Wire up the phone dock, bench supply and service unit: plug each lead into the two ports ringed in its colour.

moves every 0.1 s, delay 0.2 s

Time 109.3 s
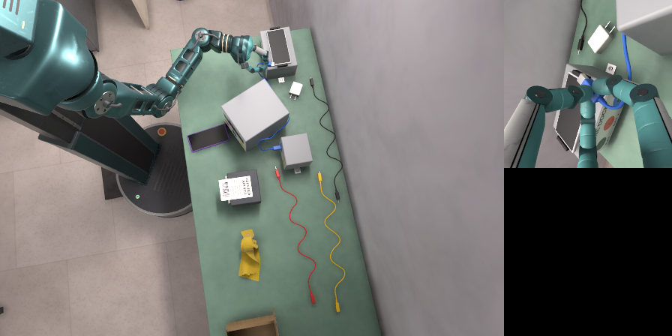C579 R521780404577563491438578513004t500497646i513507650m488507649e421758361

R481519504499491499500t500509493i473484480m527485480
R482521504499491499500t500504497i472484479
R484523505498491499500t500507496i471483478m529483479
R485525505498491499500t500508496i470483477m529483478
R487525504498492499500
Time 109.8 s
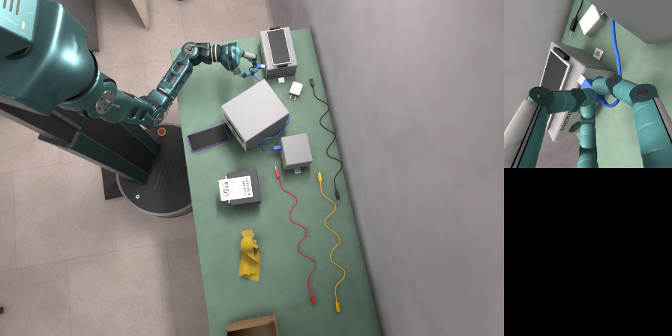C579 R512789406580560502440580501004t500502642i513507650m488507650e413762353

R489522503499492499500t500506496i472484479m528484479
R490517503499493500500t500504498i475485482m525486483
R493510502499496500500t500501500i479488486m521488487
R496504502t500498502i482489490m518490490
Rt500497503i484491492m515491492
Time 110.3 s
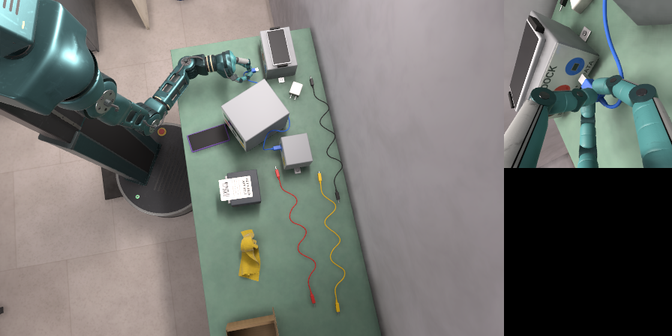C579 R507799407579560512441580491005t500503643i513507651m488507650e409763347

Rt500495504i487493494m512493494
Rt500493504i491495495m509495496
Rt500492504i493496496m507496497
R498501502t500487505i499500500m500500501
R498501503
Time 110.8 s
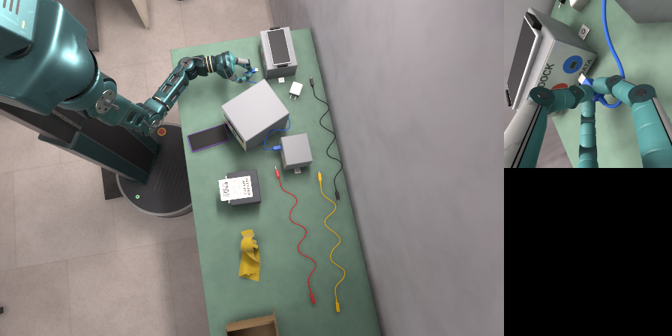C579 R507800407579560512441580490006t500497648i513508652m487508652e409763347

hold
Ri498499500m502499500
Ri497498499
Rm503498499
hold
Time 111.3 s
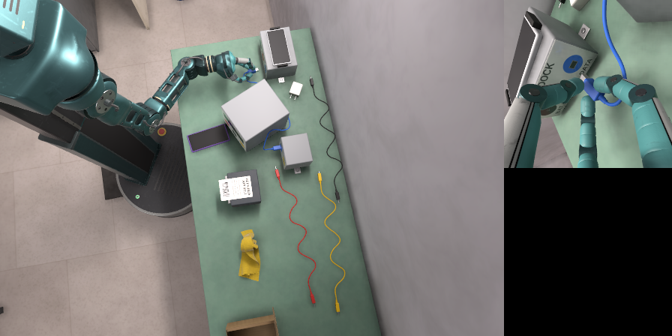C579 R507800408579560512441580490015t500486652i515508653m485509653e409763347

R500500502501501500500i496498499m504498498
R502500503503503500500
R503500503503505501500m504497498
R503500503503505501500
R504500504503504501500i495497498m505497498
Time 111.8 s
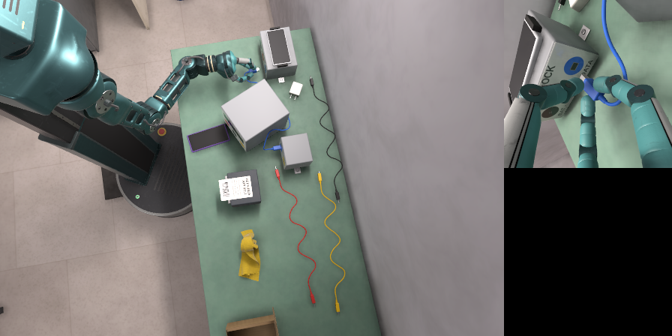C579 R508800408579560512441580494015t500485652i514508654m486508653e410763348

R505501503503504501500
R506500503i495497497m505497497
R506500503501502500500m506497497
hold
Ri495497497
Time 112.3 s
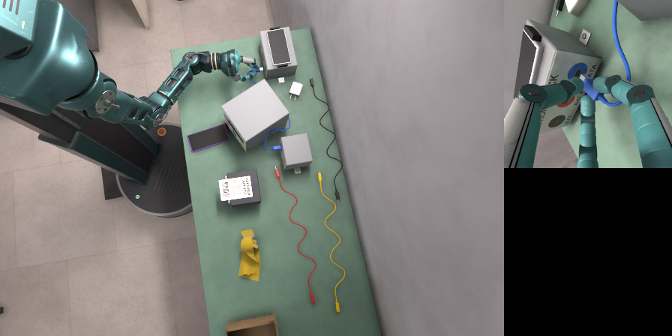C579 R512800408579561509439579502014t500485652i514508653m486508653e413762352

hold
Ri494497497m506496497
hold
hold
R499501502i494496497m507496497
R501501503
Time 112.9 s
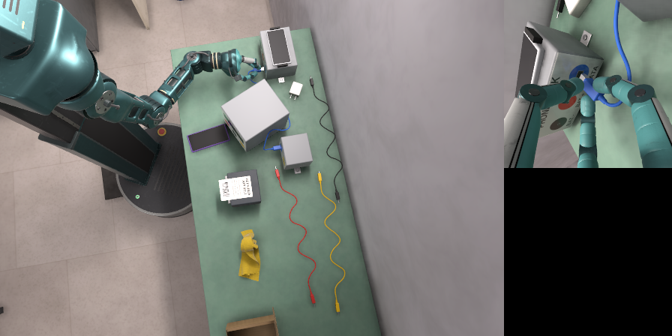C579 R512800409579561509439579503014t500485652i514508653m486508653e414762353

R503501503m507496496
R503501503i493496496m507496496
R502501502
R502500502
R502499502
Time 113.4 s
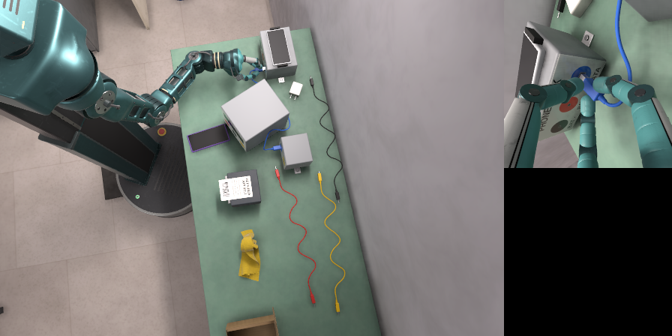C579 R514800409579561509439579503014t500485652i514508653m487508652e415761354

Ri492496497m508496497
hold
hold
R501501503
R502500503i492495496
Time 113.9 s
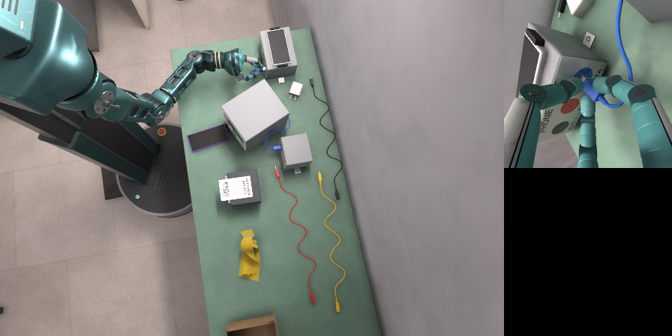C579 R515800409579561509439579503014t500485652i514508653m487508653e415761354

hold
Ri491495496m508495496
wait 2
Rt500505500i498499499m502499499
R501500502i499500500m501499500
R502500503t500505500m501500500
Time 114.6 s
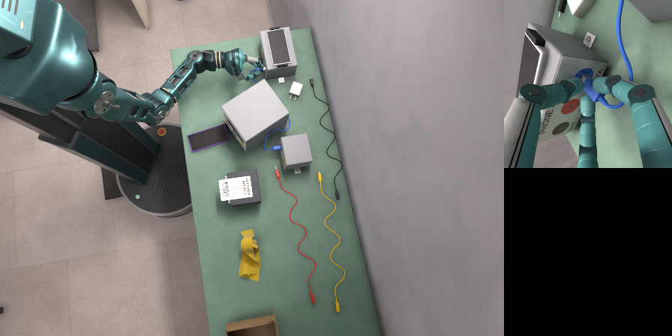C579 R515800409579561509439579503014t500485652i514508652m487508652e415761355

R501501504t500505500
R500501503t500505500i499499499
R499501501t500501500i498499499m502499499
R500500500t500509495i485491492m515491492
Rt500521484i469482476m531482476
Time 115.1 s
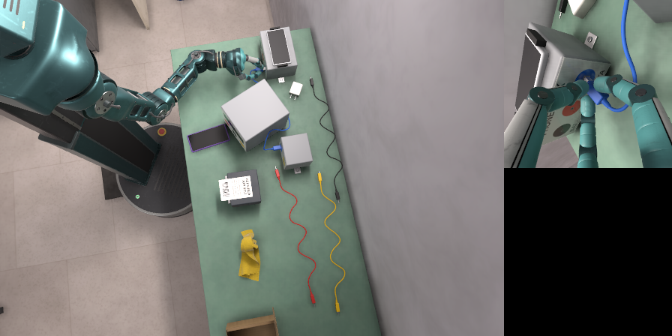C579 R516800410579561509439579503010t500493653i515509653m486508653e416761355

R500500502t500532472i457475456m543475456
R501500503t500528474i455474450m545474450
Rt500524479
Rt500520483m544475450
Rt500503499i457475452m543475451
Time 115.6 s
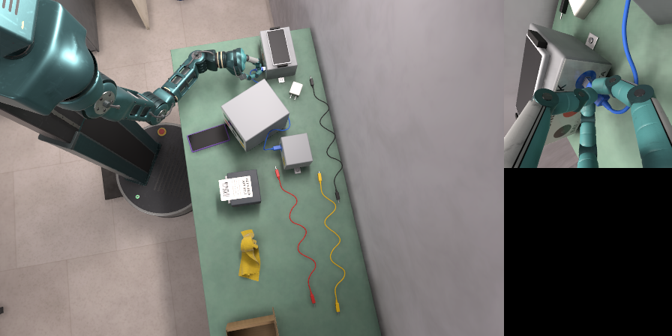C579 R517800410579560509439579503005t500504644i512507652m488507652e416761356

Rt500495507
hold
Rt500498502
Rt500501499
hold
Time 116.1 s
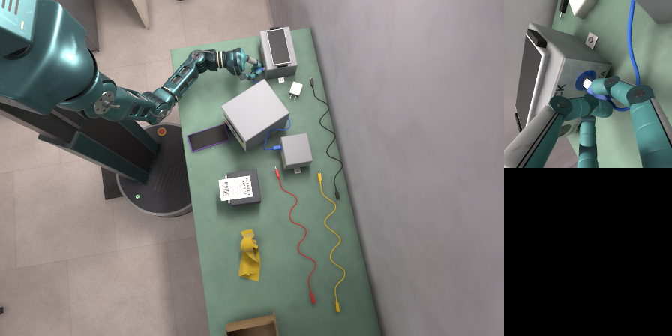C579 R517800410579561509439579503015t500521633i512507652m489507652e416761356

R500500502499500501500
R500500503499499502500
hold
hold
R498500500500500500500t500499501
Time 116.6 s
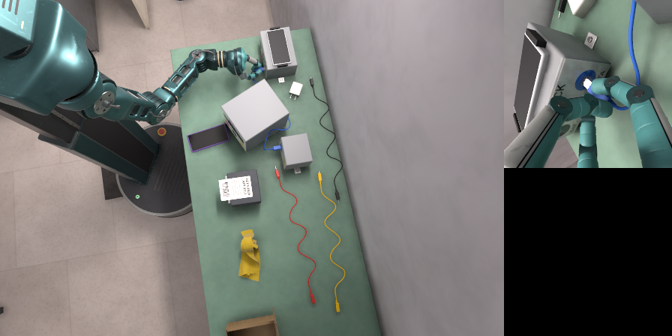C579 R517800410578562509437578502015t500522632i512507652m489507652e416761355

hold
hold
R499500501t500500499
hold
hold
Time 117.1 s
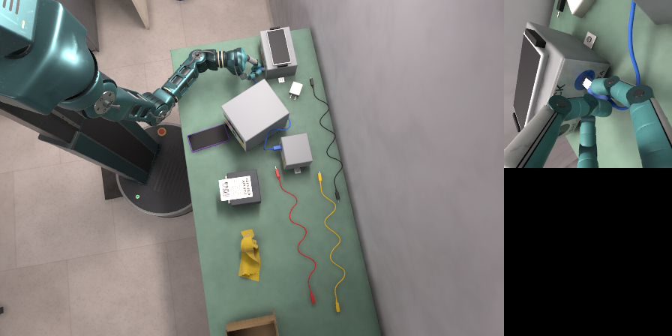C579 R516800410577563509437577502015t500521633i511507652m488507652e416761355

R500500501499500501500t500500501
R500499501499500503500
R501498501499501504500
R501498501499501505500
R501498501499500505500t500500499
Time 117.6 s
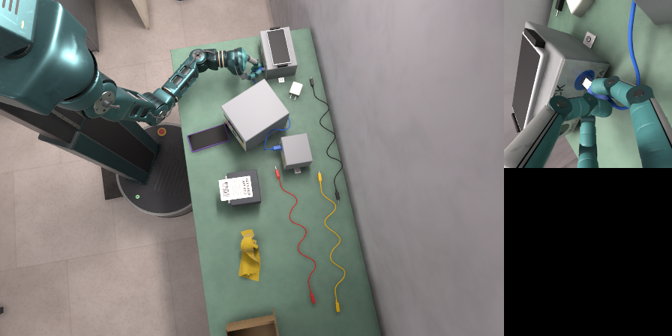C579 R516800410576565509435576501015t500521633i511507652m488507652e416761355

R501499501499500505500
R502499501499500505500
R502498501498500505500t500500501
R502499502498500505500
R502499502499500504500
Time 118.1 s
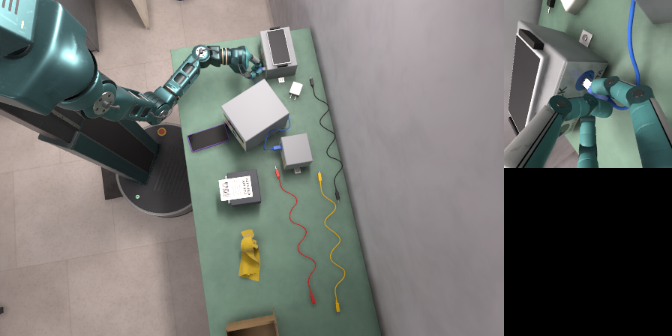C579 R517799410569572508428569501015t500521632i511506652m488507652e417761355

R501499501499500503500t500500499
R500500501499500502500
R500500501
hold
Rt500500501
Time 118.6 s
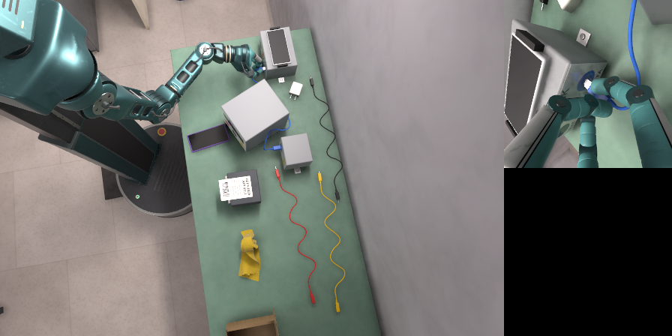C579 R518799410563577507422563499015t500521632i511506652m488507652e419760356

Rt500500501
hold
R500500501
R501500501t500500499
R502500501
hold
R502501502t500500501
R503501502
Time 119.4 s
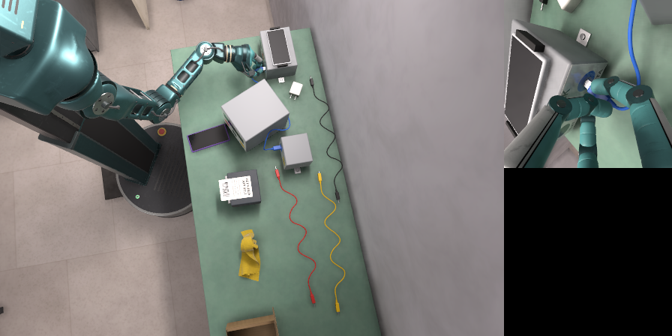C579 R518799410563578507422563499015t500521632i511506652m488507652e419760357

hold
R502500501t500500499
hold
Rt500500499
hold
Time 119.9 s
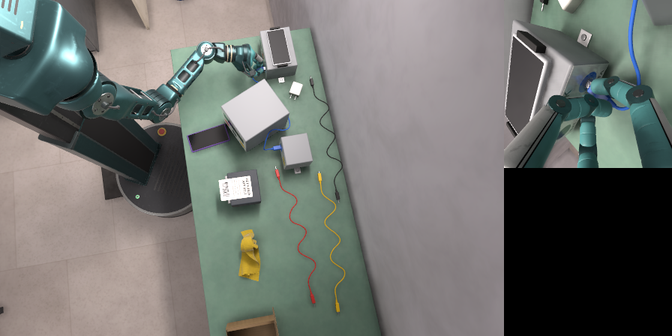C579 R518799410563578507422563499015t500521633i511506652m488507652e420760357

Rt500500501
hold
R502501502
hold
R502501501t500500499
R503501501
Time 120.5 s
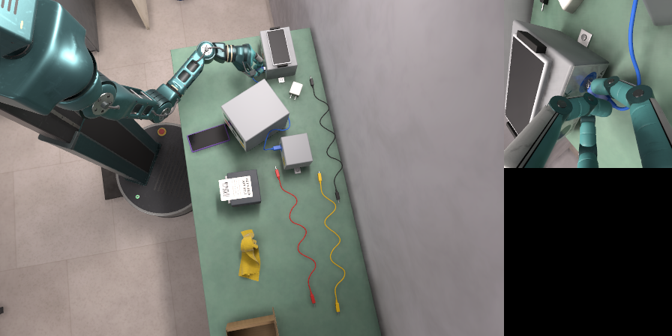C579 R519799410563578507422563499015t500521633i511506652m488507652e420760357

hold
R503500502t500500501
hold
R503501502
Rt500500499
Rt500501499
Rt500500499
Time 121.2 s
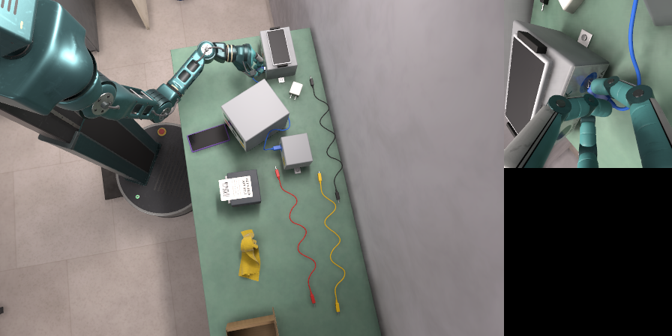C579 R519799410562578507422563499015t500521633i511506652m488507652e420760357

hold
Ri458476453m543475452
R502501501t500492507i466480468m535480467
R501501501500500500500t500471517i488493490m513493490
R500500501t500461518i507504500m494504500
R500501501500500499500t500465514i510506501m491505501
R496501501499499495500t500471511i511506502m489506502
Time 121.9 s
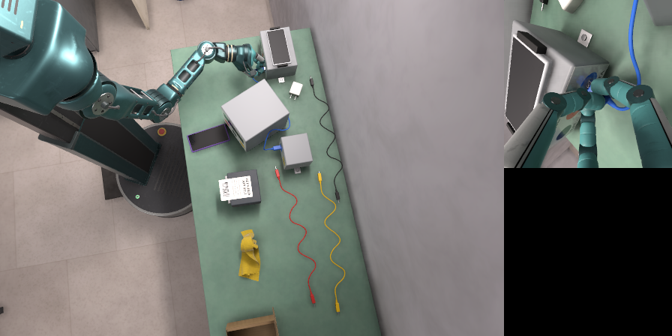C579 R519799410562578507422562499006t500507642i511507651m488507652e420760357

R496499501499498491500t500471509m493504502
R494501502500497489500t500474504i502501500m498501500
R491504502500497489500t500481501i499500500
R490505502499496488500t500484502
R489505503499496488500t500490502
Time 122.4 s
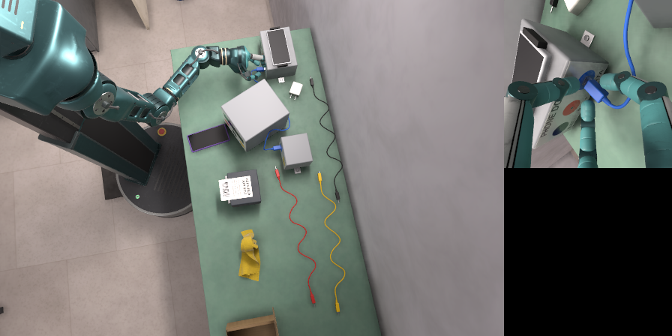C579 R516799409571570509430572497031t500477650i521512652m479512653e417761354

R488507502499496489500t500495502
R489507502500497490500t500505501
R493506502500498494500t500509501
R496505502t500509500
R498503502t500506500
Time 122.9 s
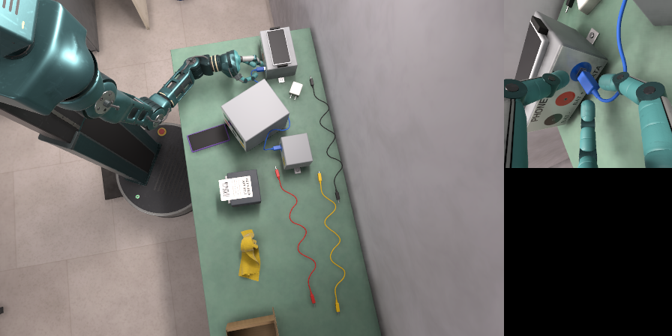C579 R512801410583555513446584492036t500469652i520512652m480512652e413762352

R498503502
hold
hold
hold
R497499502t500504500i497498500m504498500
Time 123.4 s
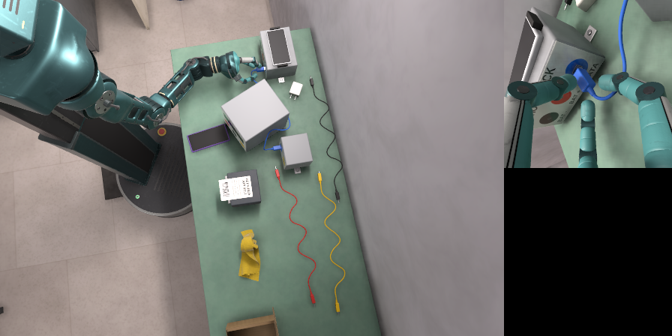C579 R512803410583555513446584492030t500476652i520512652m480512652e413762352

R496499502t500505500i496498500
Rm504498500
Rt500505500i496498500m504498500
Rt500505500i496498500m504498500
Ri496498500m504498500
Rt500505500i496497500m504498500
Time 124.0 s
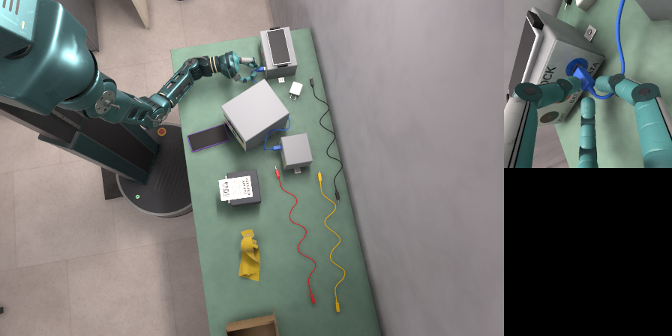C579 R511802410583555513446584492019t500483652i516509652m484509652e413762352

Rt500505500i496497500m504498500
Rt500505500i495497500m504497500
Rt500499500i499500500m504497500
R499500502i500500499m505497500
R501500502m505497500
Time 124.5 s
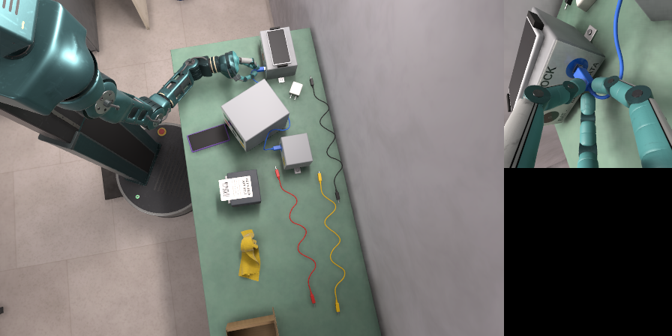C579 R511802410583554513446584492008t500488653i512507654m490506653e413762352

R504499503t500502499i497498498m502499499
R506499502t500507497i490494496m507496495
R508498502
R509498503
R511497504
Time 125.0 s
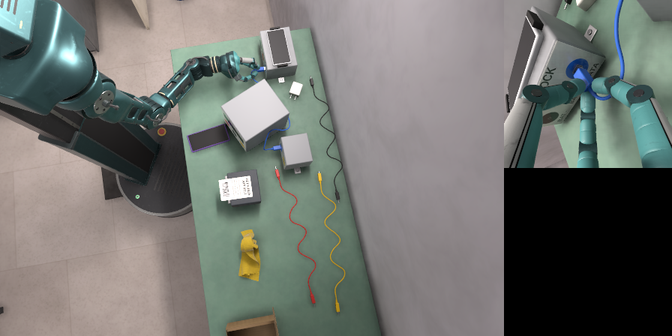C579 R512803410582555513446583491007t500488652i512507653m492505653e413762352

R510497504
hold
R506499505
hold
R506500505
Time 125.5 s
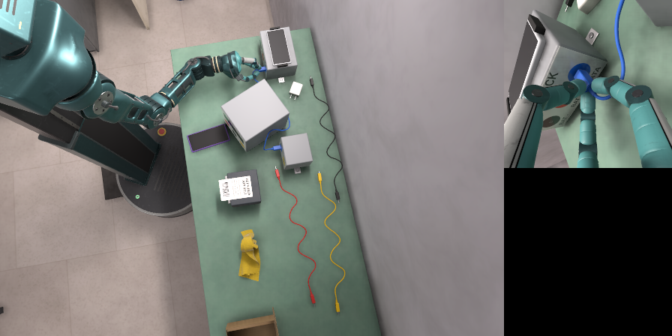C579 R513802410582555513445583491007t500489652i512507653m491505652e414762353

R506501504
R506500503
hold
hold
R506499504
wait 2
R502500503
R499500503
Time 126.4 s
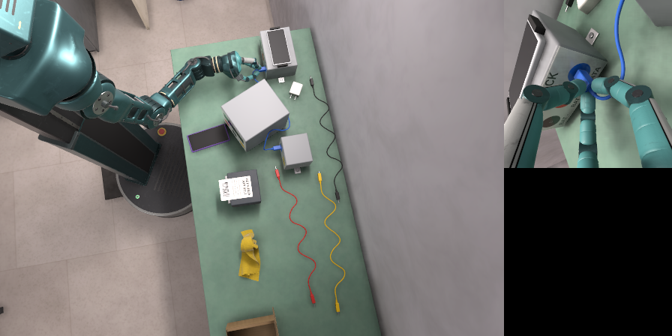C579 R513802410582555513445583492007t500489652i512507653m491505652e414762353

R497500502
R495500502
R495500502
hold
hold
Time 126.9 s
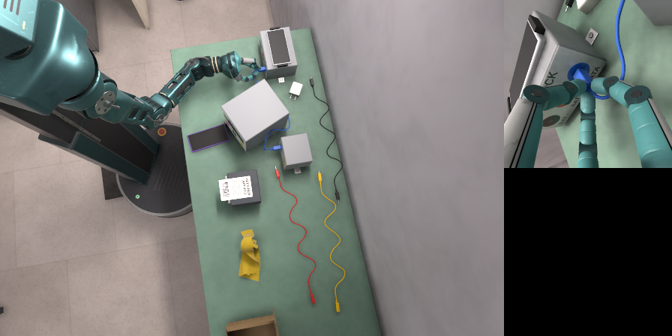C579 R513802409583555513446584492006t500488652i511507653m492505652e413762352

Rt500507497i490494494m509495495
Ri489494494
R498500501t500502498i494496495m504498496
Rt500494500i502501498m495503499
R498499501t500488500i508505499m488507500
Rt500488501i510506500m487507501
R498499502i509505501
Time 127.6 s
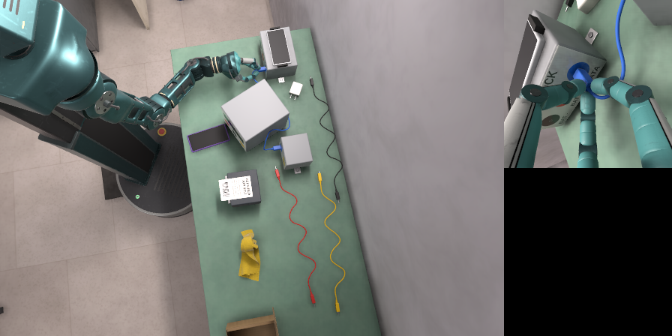C579 R513802409583555513446584492009t500486651i512507652m491505651e413762352

Ri505503501m496502501
R497498501
R494496501
R491493500
R488490500t500501500i499500500
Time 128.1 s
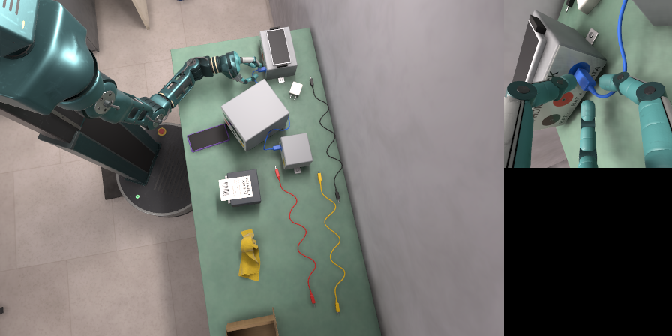C579 R512802409583555513446584492031t500476652i521512653m480512652e413762352

R485488500
R483486499
R484487499
R486490500
R491494501
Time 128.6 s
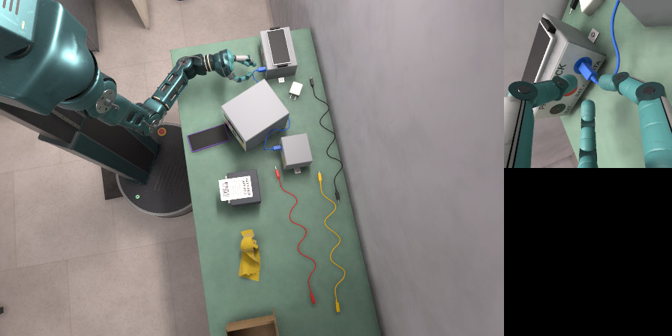C579 R506795408583555513446584492030t500477652i520512653m480512652e409763347

hold
hold
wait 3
R498501503
hold
hold
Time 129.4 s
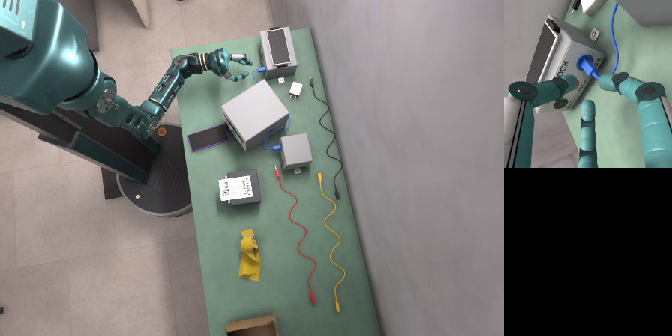C579 R503793408583554513446584492030t500477652i520512653m480512652e407764345

hold
R497493502t500494500i505503500m495503500
R496484501t500488500i510506500m490506500
R496479501t500484500i514508500m486508500
R496479501t500482500i516509500m484509500
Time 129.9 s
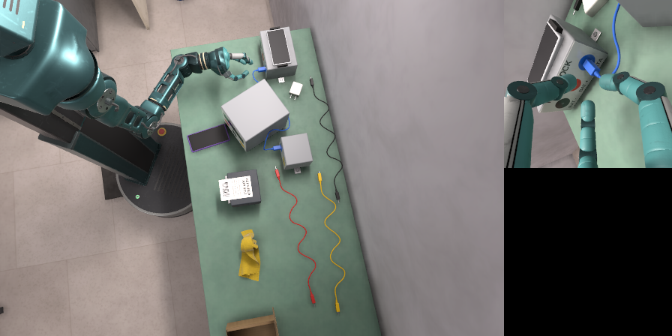C579 R503791408583554513446584492034t500474652i522513653m478513653e407764344

R497481501497502499500t500482500i516509500m484509500
R499483500494504499500t500482500i517510500m483510500
R501486499491507499500t500486500i513508500m487508500
R502489497489509499500
R504492496488511500500
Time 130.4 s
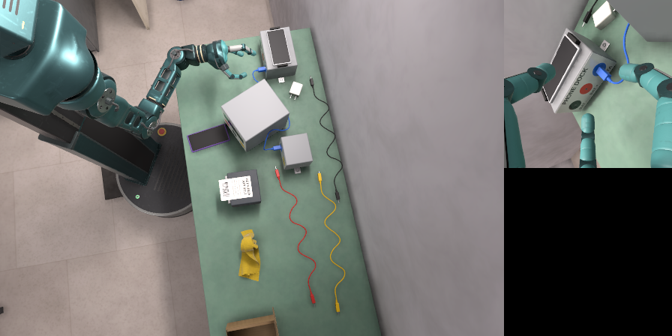C579 R503780407584554507446584490087t500447653i545526653m455526653e407764344

R506492496487513501500
R506493496488514502500
R507494496489515503500
R507494496491516505500
R507494496492516506500
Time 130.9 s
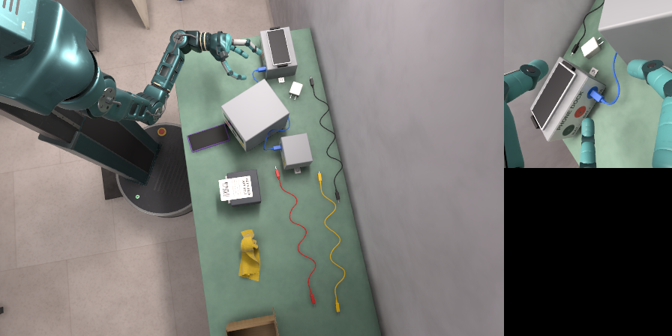C579 R506775403581554476442580485099t500442652i550529653m450529653e412761355

R507494495493516507500
R507493494494516507500
R507491494496516508500
R507490493496516508500
R506489491497516508500
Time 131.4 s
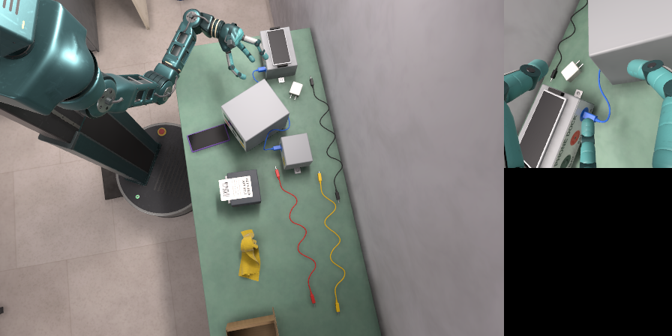C579 R510771398562558447429570494099t500442652i550529653m450529653e421754371

R506488490497516509500
R506486488498516509500
R506485486498516509500
R506484484498516509500
R507482482499515510500
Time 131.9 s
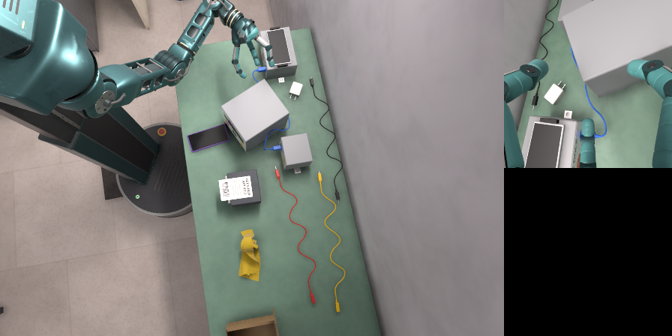C579 R514765392533564430420558515099t500442652i550529653m450529653e433743382

R508481478500515510500
R509480474501515510500
R511478468503514510500
R514477462504512509500
R516479456505509507500
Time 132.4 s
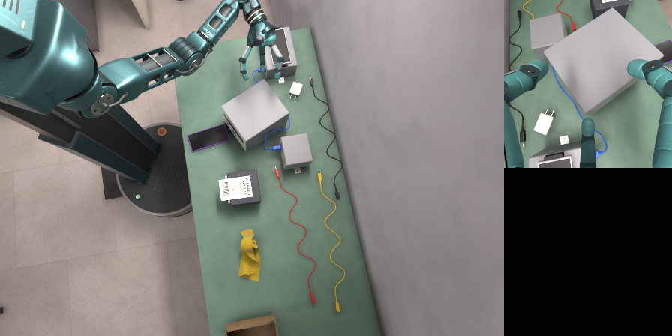C579 R518756380499567426418541539099t500442652i550529653m450529653e448731385

R516483452506506505500
R514488449505503502500
R512491448504501499500
R509494449
R506497450501499494500
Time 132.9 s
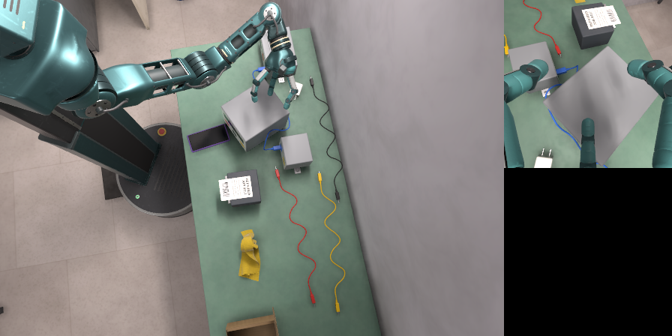C579 R524753354476568431418523552099t500442652i550529653m450529653e460729374

R503500450499501492500
R501503450498503490500
R500506451497505489500
R499508452497507487500
R500509455498510485500
